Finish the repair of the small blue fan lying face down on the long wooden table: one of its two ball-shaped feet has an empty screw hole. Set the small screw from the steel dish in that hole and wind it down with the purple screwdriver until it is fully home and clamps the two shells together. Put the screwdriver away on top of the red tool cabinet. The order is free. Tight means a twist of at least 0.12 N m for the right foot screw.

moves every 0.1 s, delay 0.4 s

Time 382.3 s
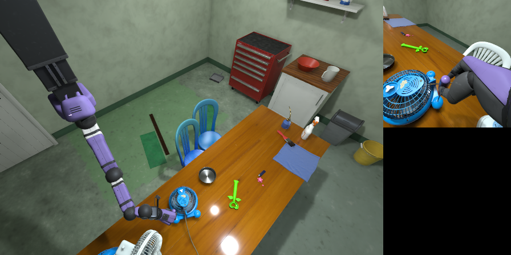C549 R471812340517590540590503456001t518531621i516563622m507532570r492528565l483531556e381759380

hold
R501500500
hold
R501501499
R501502499
R500502500
R500502501
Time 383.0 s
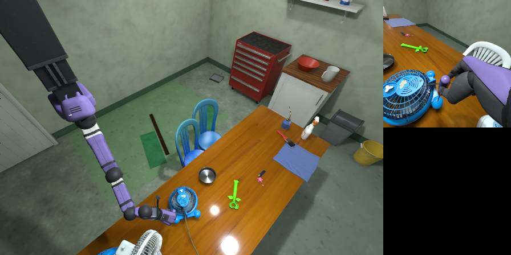C549 R471812340517590540589503456001t518531621i516563622m507532570r492528565l483531556e381759380

R500503500
R500503500
R500503499
R499504499t502537479
R499504497501500500500
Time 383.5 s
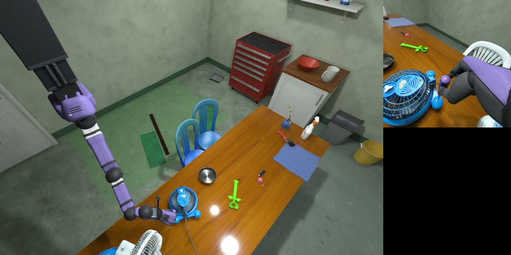C549 R471813340517590540589503455001t518531621i516563622m507532570r492528565l483531556e381759380

R497506497502500499500
R497507495
R496508494502500499500
R497508495
R496509496502500500500
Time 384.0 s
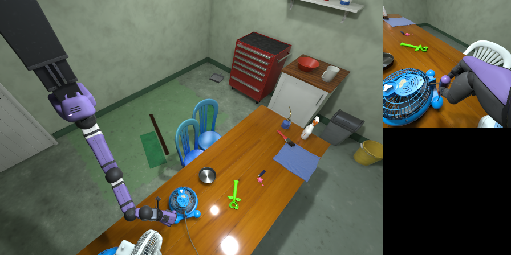C549 R471815339517590541590504456001t517531621i516563622m507532570r492528565l483531556e381758379

R496510501
R494512505
hold
R496510506
hold
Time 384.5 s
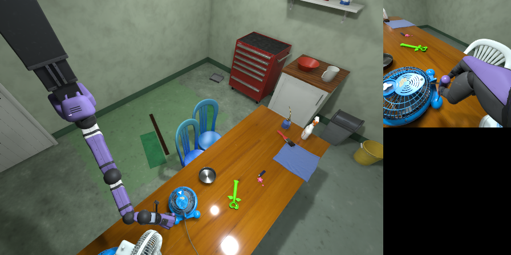C549 R469818336518588544590503456001t517531621i516563622m507532570r492528565l483531556e381754375

hold
R495510505501509502500
R494510505502518502500
R493510508502523502500
R494510506502525503500
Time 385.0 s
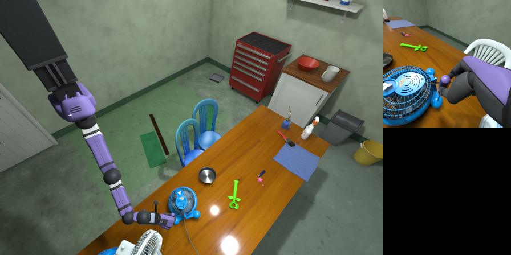C549 R469819336519588544590503456001t518531621i516563622m507532570r492528565l483531556e380756376

R495510507503527503500
R495511506503528503500
R496510507502527504500
R496510507502527504500
R497510507502527503500
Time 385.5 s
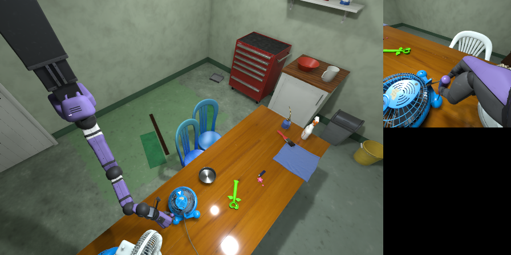C549 R467819336531588537569506428001t517531621i516563622m507532570r492528565l483531556e375770389

R497510507502525503500
R497510507501524504500
R497510507501524504500
R498510507502525504500
R498510506502526504500
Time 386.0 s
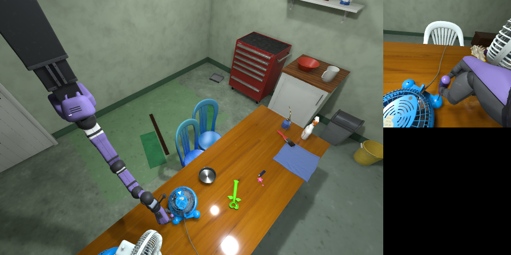C549 R467819336543588522527510404001t516531621i516563622m507532570r492528565l483531556e373780406

R499510507502527505500
R499510507502527505500
R499510507502527505500
R498510507502528505500
R499510507502527505500
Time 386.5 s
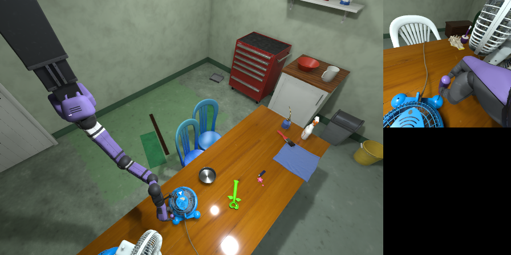C549 R467819336546589504484513402001t516531621i516563622m507532570r492528565l483531556e383778413

R499510506502525505500
R498510506502523504500
R497510506502518503500
R496510506501509503500
R496510505501503502500
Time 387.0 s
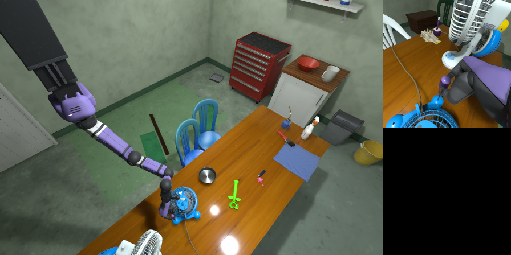C549 R467819337539591486440514421001t516531621i516563622m507532570r492528565l483531556e404764412

hold
hold
R498506500501494501500
R499501498501489500500
R499497500499489500500
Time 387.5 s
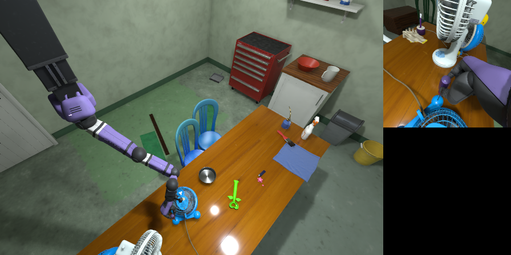C549 R467819337533592479425512435001t516531621i516563622m507532570r492528565l483531556e415749410

R502493505498492500500
R505490509497495501500
R505488509496498501500
R503488506497498501500
R501488502498495500500
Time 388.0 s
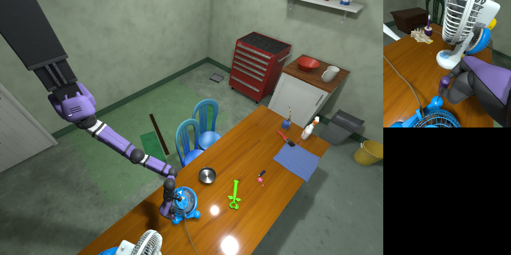C549 R467818337535592483434512426001t516531621i516563622m507532570r492528565l483531556e411755411

R501490499499484500500
R500496499499474499500
R499499498498469499500
R500498498498470499500
R501498499499474499500
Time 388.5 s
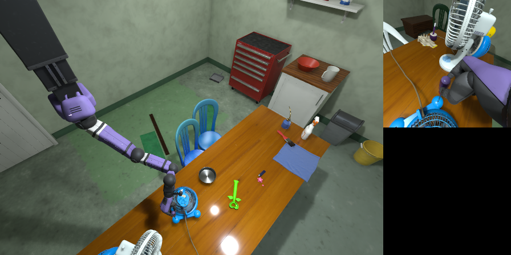C549 R469811340536592482440508420001t515531621i516563622m507532570r492528564l483531556e410758414

R500499499499478498500
R500500499500480498500
R500500499500480499500
R501499498500480499500
R501500499500480498500
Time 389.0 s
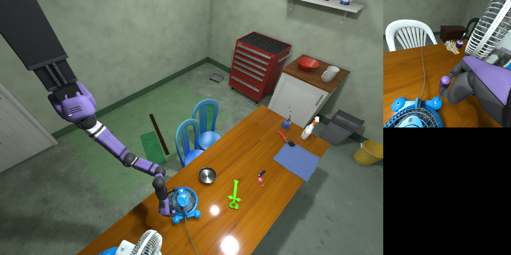C549 R470810340541591500486506401001t515531621i516563622m507532570r492528564l483531556e393773415

R501500499500481498500
R500500500500481499500
R501500500501481499500
R501500499501481499500
R501501499501481499500
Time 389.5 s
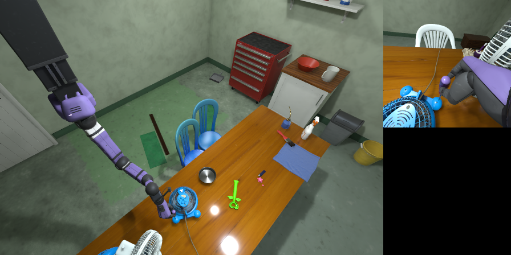C549 R470810339539591514522505403001t515531621i516563622m507532570r492528564l483531556e380779412

R501500500501481499500
R502501499501479499500
R502501499501474499500
R502500499501470498500
R502499499501469498500
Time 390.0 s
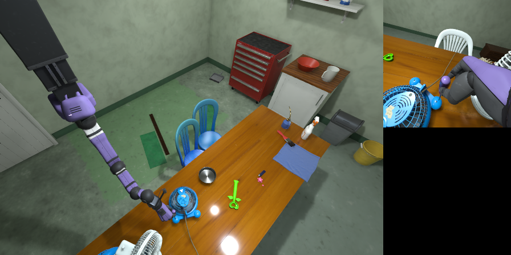C549 R470811340533591526554505416001t515531621i516563622m507532570r492528564l483531556e375777402

R502500499501476499500
R501501500501488500500
R500503501
hold
hold
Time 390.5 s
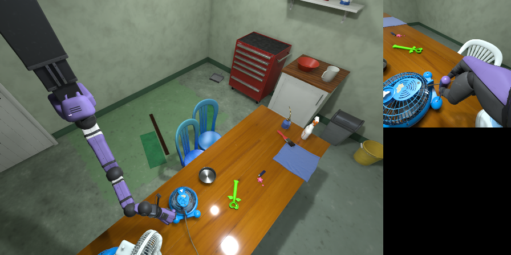C549 R471811340519590538587503451001t515531621i516563622m507532570r492528564l483531556e379764384

R500500500
hold
Rt506537480
hold
hold
R499500503
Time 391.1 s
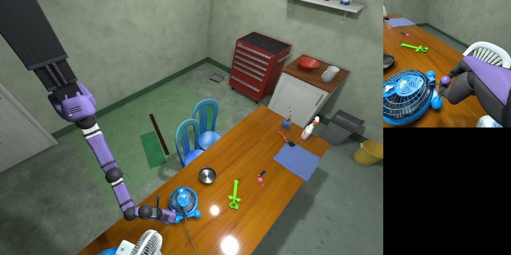C549 R471812340516590540590503456001t515531621i516563622m507532570r492528564l483531556e381759379

R498499505
R498501504
R500501501
hold
hold
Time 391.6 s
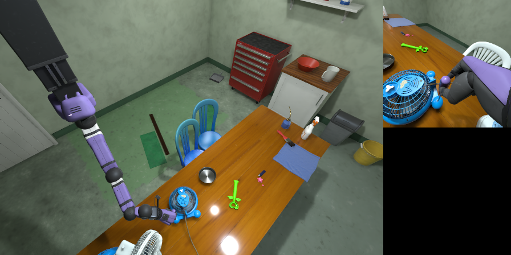C549 R470812340516590540590503456001t516531621i516563622m507532570r492528564l483531556e381759380

R500500500
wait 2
R501500499
R501500498
R501501498
R500502499
R500502500
R500502500
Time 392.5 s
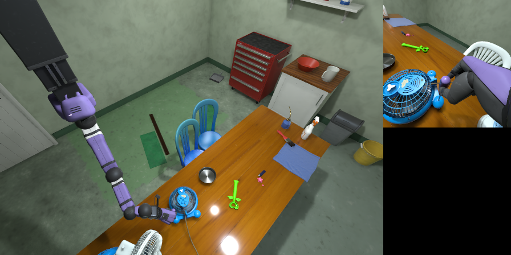C549 R470812341516590540590503456001t516531621i516563622m507532570r492528564l483531556e381760381

R500503500
R500503500
R500503500
R499503499
R498504497501500499500
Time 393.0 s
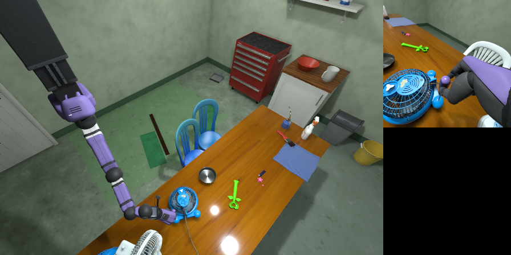C549 R471813341516590540590503456001t516531621i516563622m507532570r492528564l483531556e381760380

R497505496502500499500
R497507495502500499500
R497508495502500499500
R497509495502500500500
R497509495502500500500
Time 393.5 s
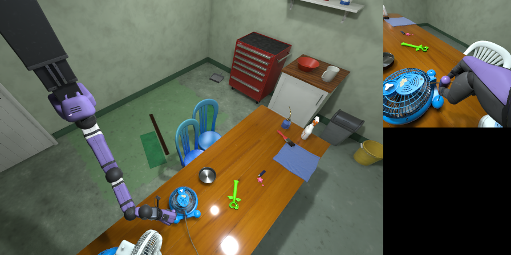C549 R470815340517590541590503456001t516531621i516563622m507532570r492528564l483531556e381760380

R497510499t504538479
R495511502
R495511505
hold
hold
